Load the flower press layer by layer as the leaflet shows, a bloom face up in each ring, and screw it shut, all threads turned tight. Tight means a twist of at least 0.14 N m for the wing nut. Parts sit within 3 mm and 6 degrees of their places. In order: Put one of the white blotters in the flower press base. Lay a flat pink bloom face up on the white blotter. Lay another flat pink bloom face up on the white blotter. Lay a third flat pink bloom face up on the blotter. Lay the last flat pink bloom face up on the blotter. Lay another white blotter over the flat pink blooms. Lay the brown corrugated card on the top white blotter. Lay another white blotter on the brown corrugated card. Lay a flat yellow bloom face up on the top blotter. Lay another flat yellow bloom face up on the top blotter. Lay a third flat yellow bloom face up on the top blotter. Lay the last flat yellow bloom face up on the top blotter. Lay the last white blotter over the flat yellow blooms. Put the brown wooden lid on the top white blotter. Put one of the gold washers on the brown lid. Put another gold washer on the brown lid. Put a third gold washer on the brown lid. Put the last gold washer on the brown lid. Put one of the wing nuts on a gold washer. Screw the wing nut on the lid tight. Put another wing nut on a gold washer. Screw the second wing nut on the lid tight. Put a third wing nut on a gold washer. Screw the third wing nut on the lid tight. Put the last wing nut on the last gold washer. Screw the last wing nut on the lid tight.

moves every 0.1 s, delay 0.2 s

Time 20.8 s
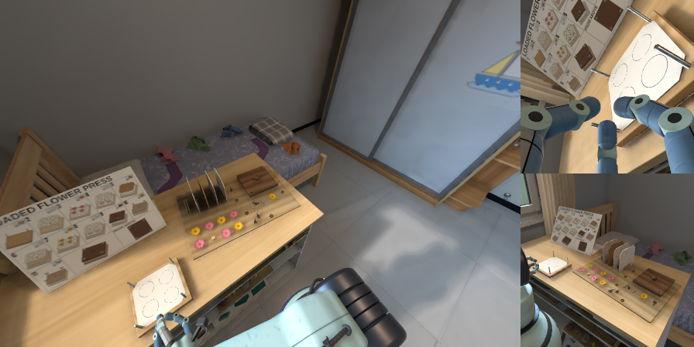C545 R433664269426521564513598482015t500484646i513508647m487508646e462566232

Rt500497501i503502501m497502501
Rt500481506i517509505m483510506
Rt500458506i537521506m463521506
Rt500446501i548528500m451528500
Rt500456495i541524495m459524495
Rt500473493
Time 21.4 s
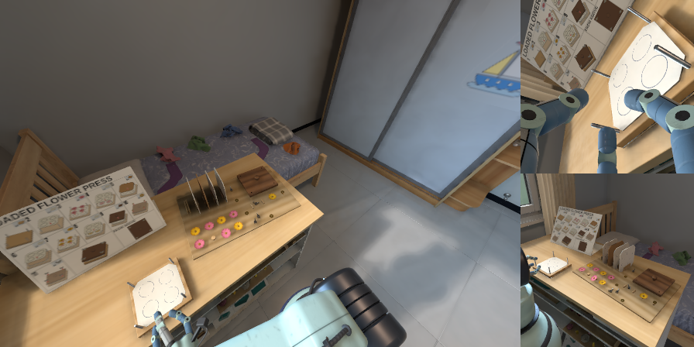C545 R433664269426521564513598482054t500464652i530517652m470517652e462566231

Ri511506496
hold
hold
Rm499500499
R500494501t500514500i490494499m510494499
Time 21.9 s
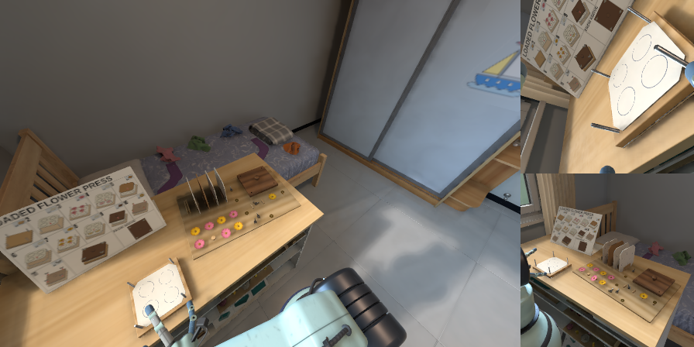C545 R433664269426521564513598482142t500417646i570541647m430541647e462566231

R500485504i490494500
R501485512496505500500t500511500i491495499m509495499
R502494524487512499500t500507500i491495500m509495500
R502503532480517499500t500505500i490495500m510494500
R502506535477521498500t500505500i490494500m510494500
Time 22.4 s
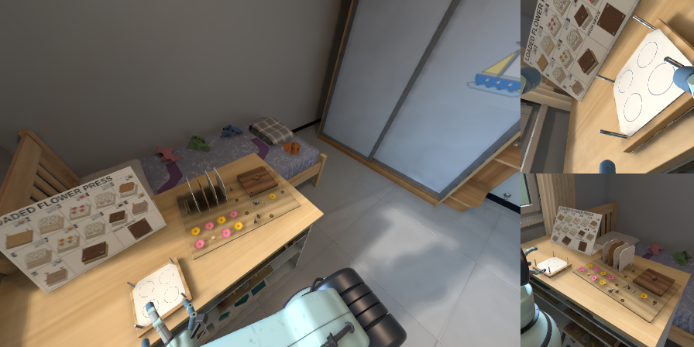C545 R433660271428523566512597480123t500431647i560535647m440535647e464560235

R502507536476522498500t500506500i490494500m510494500
R502507536475522498500t500507500i490494500m510494500
R502507537474522498500t500508500i490494500m510494500
R502507538475522498500t500508500i490494496m510494496
R503506537476522498500t500509500i490494492m510494492
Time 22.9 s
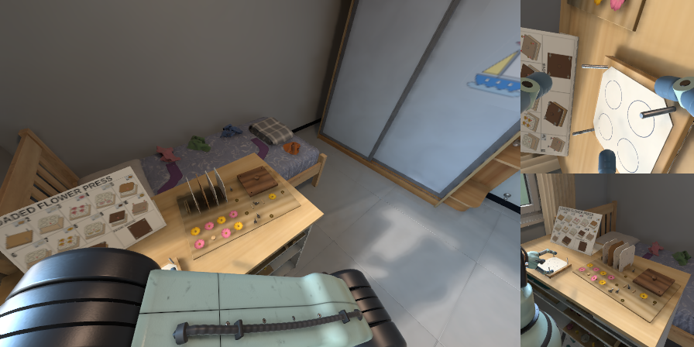C545 R435664291455554571499579439094t500440647i545526647m455526647e469544256

R503507537475522498500t500509500i488493487m512494487
R503507536475521498500t500510497i496498494m504498494
R502507535477520498500t500512491i497498494m503498494
R501506532479518499500t500511489i498499497m502499497
R501505526483514499500t500510491i499500499m501499499
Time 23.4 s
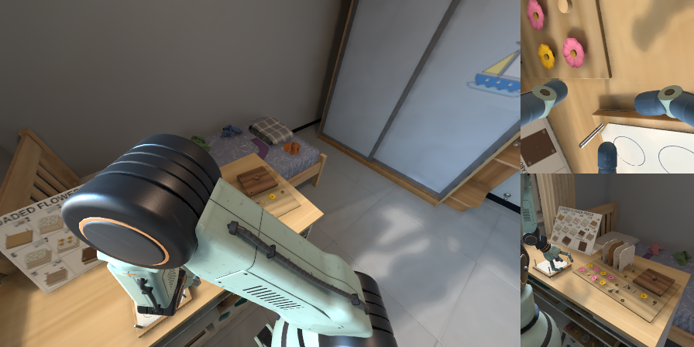C545 R437668311484585550470544416059t500455646i529517636m471517636e479535281

R502504523485512499500t500508499i493496496m507496496
R502505522486512499500t500497503i500500499m500500499
R502505522486512499500t500499500
R502505522485513499500t500500495
R501505519487511499500
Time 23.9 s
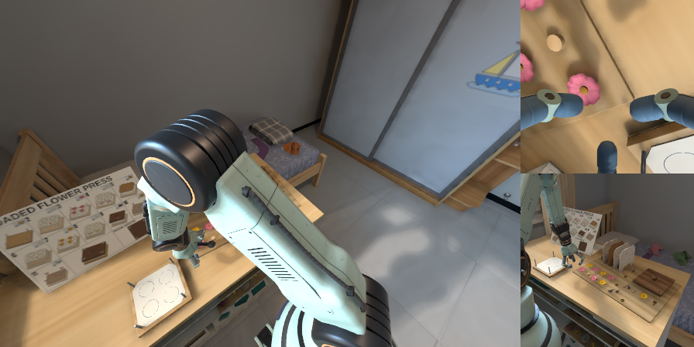C545 R438672327497598520444515418046t500466638i525515632m475515632e483538299

R501504516489509499500
R501503510492506500500
hold
R501500500
hold
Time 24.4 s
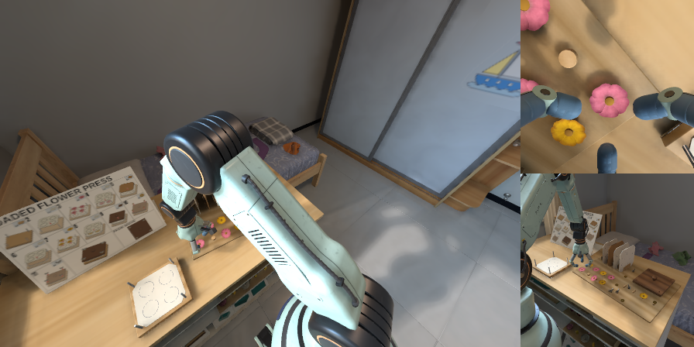C545 R439674335500600501431500427048t500468633i528516632m472516632e484542307

R500500500
R499506500
R498515498
R498519498
R499518499
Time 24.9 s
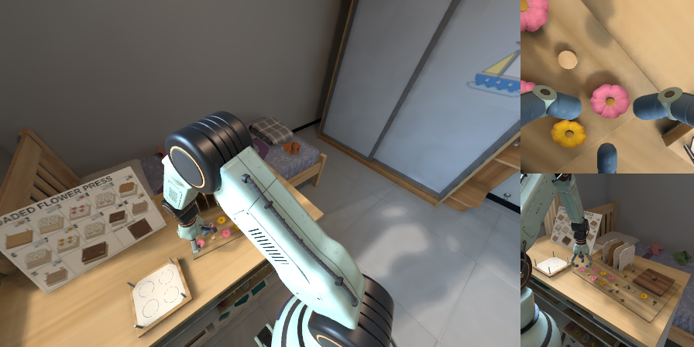C545 R439675335500600500431500427048t500468633i528516632m472516632e483543308

R499513500
hold
R500501500500501500500
Rt500504500i496497500m504498500
R501500500500500500500
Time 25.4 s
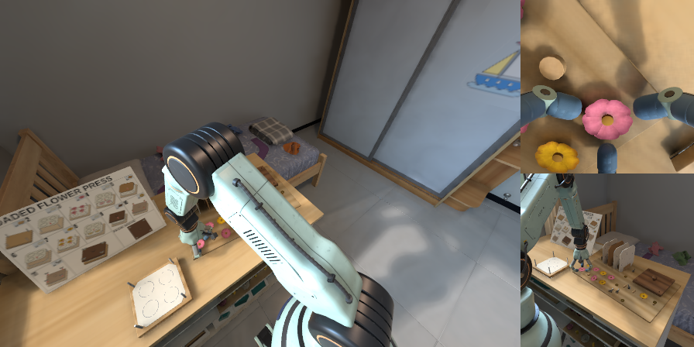C545 R438683334500600500431500427048t500468633i528516632m472516632e480548310

Ri496498500
Rt500506500i496498500m504498500
Rt500506500i496498500m504498500
Ri496498500m504498500
Rt500500499i498499499m501499499
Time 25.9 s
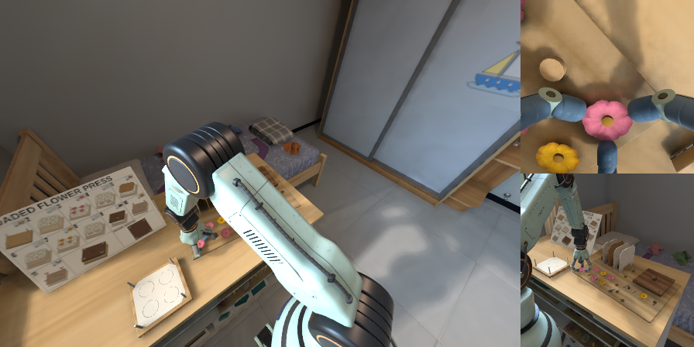C545 R438683334500600500431500428038t500473633i523513632m477514632e480548310

Rt500502498i496497497m504497497
hold
Rt500503498i495497498m505497498
Rt500503499i497499499
hold
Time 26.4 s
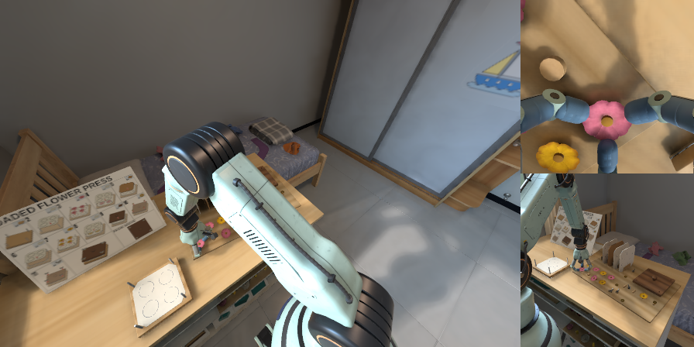C545 R438682334500600500431500428033t500475632i521511631m479513631e480548310

hold
R499491499
R498481495
R495475482
R491475467
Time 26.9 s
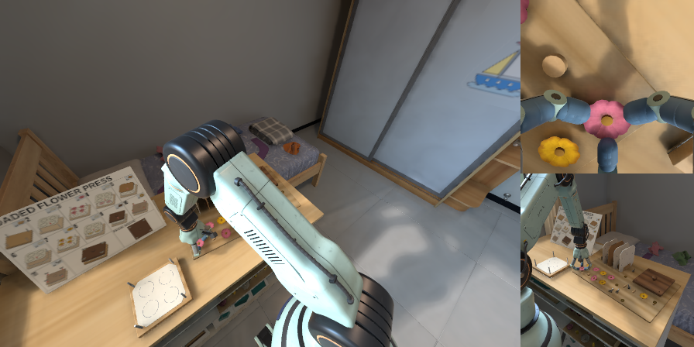C545 R438679334500600500431500428032t500476632i520511631m479513632e481547309

R488476457
R487479452500501499500
R486486450
R485492449
R486498452
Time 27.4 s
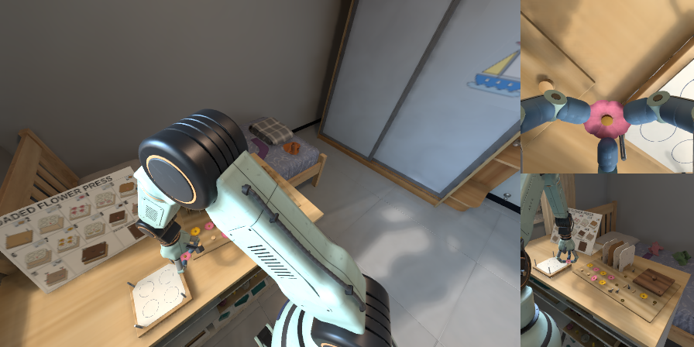C545 R432667313500600501430501428032t500476632i520511631m479513632e483537297

R488502457499501500500
R492503467
R494503477
R497502489
hold
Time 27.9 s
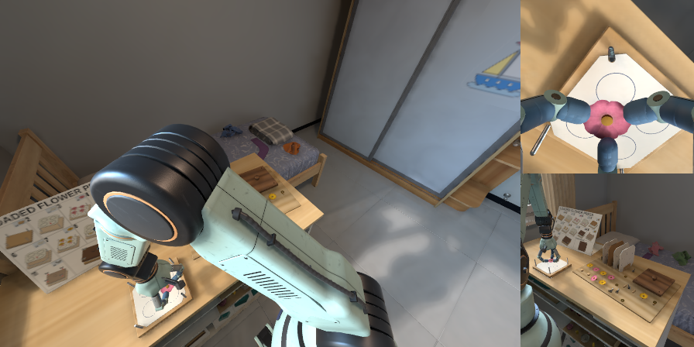C545 R426667290500600501430501429032t500476632i520512631m479513632e479535284

R500500500i497499499m503497498
hold
R500501500
R500508501
R500517502
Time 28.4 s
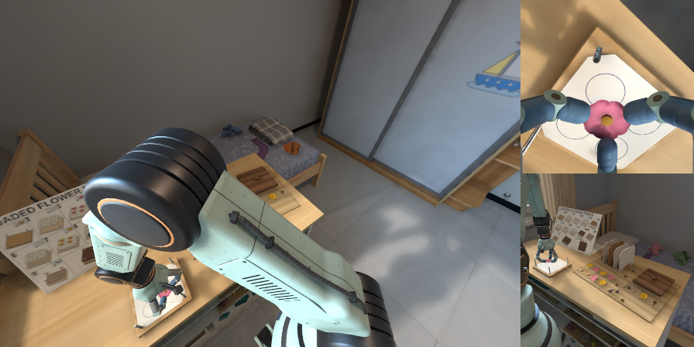C545 R426667288500600500430500429032t500476632i520512632m479512632e478536283

R500524502
R500526502
R500522501
R500515500t500502499i498499500m502497499
R501507500t500501500i499500500m501499500
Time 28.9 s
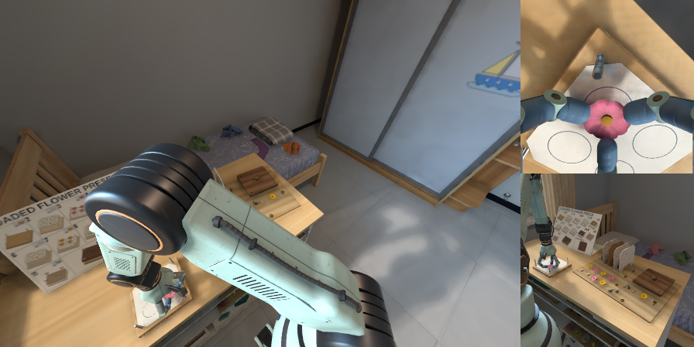C545 R426679289500600500430500429032t500476632i520512632m479512632e472543285

Rt500499500i501501500m499501500
Rt500497500i503502500m497502500
Rt500494500i505503500m495503500
Rt500494500i506503500m494504501
Rm496502500
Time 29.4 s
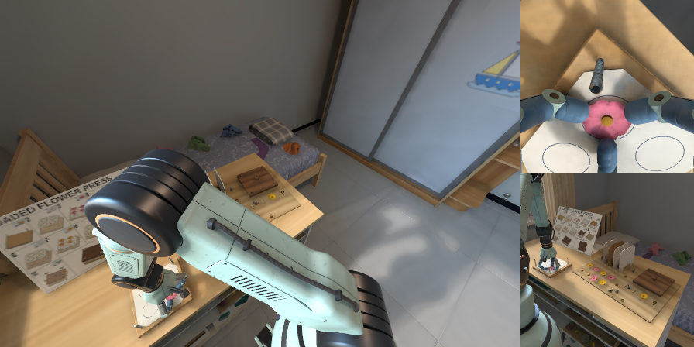C545 R426681289500600500430500429036t500474632i522513632m477513632e471544285

Rt500498500m498501500
hold
hold
R500490500
R501478502i501501500
R506469510
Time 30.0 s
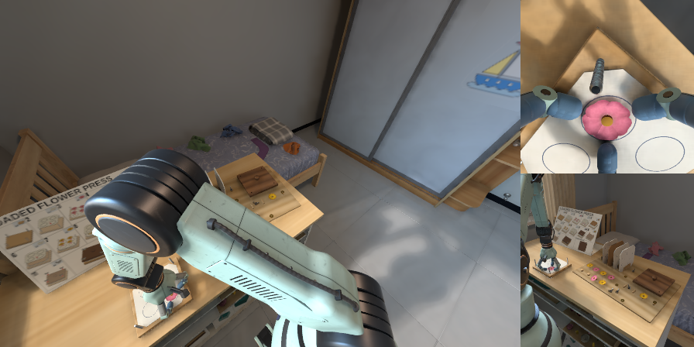C545 R426681289500600500430500429047t500469632i527515632m472516632e471544285

R513469520500499500500
R522481531500494500500
R528495541500488500500
R530504545500485500500
R531507545500485499500
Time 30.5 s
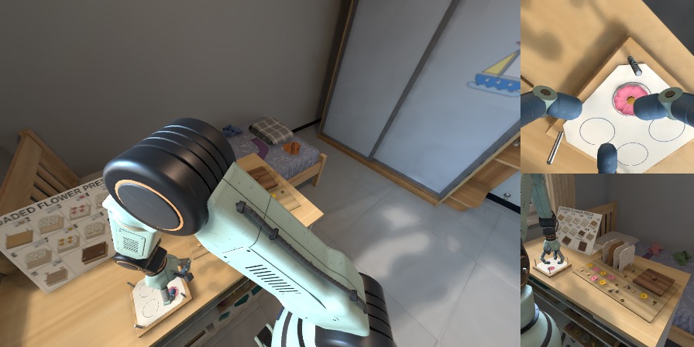C545 R432667298500600500433500426048t500469632i528516632m472516632e481534288

R530507544500486499500
R531507545500485500500
R531507546501485500500
R531507545501485500500
R528507541501486500500
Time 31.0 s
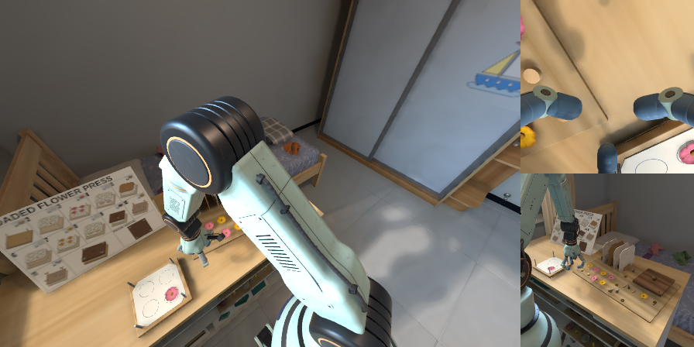C545 R449671323500600499456499410048t500469632i528516632m472516632e489534302

R525506536501488500500
R519505528500491500500
R513503519500494499500
R506501510501497499500
hold
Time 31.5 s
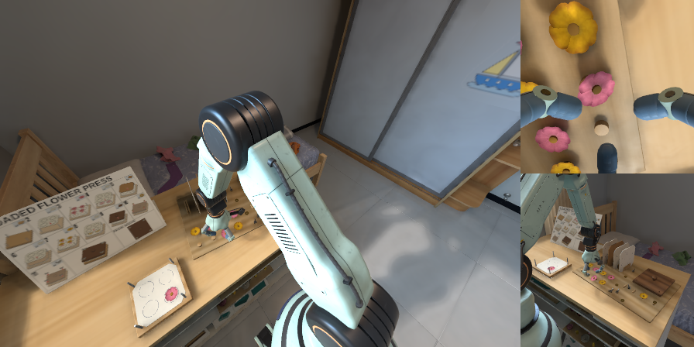C545 R463674344499600499479499402048t500469632i528516632m472516632e496537314

hold
hold
hold
R499492498499500500500t500498503i505503508m494503508
R497484496498500501500t500492511i511506513m489506513
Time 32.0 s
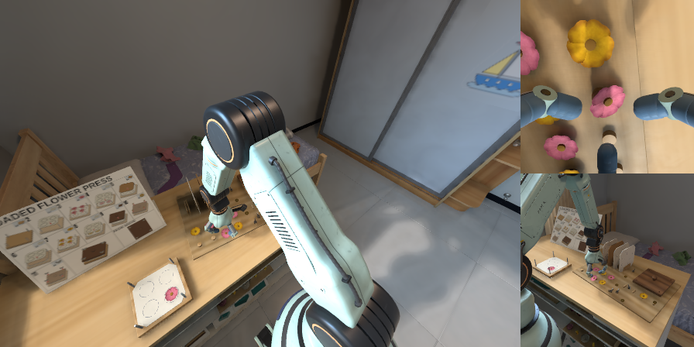C545 R465674347500600500481500402048t500469632i528516632m472516632e496537315

R494485495492500502500t500485513
R492492494486500502500i508505507m492505507
R493496496487500502500
R494499497490500502500
R497508497
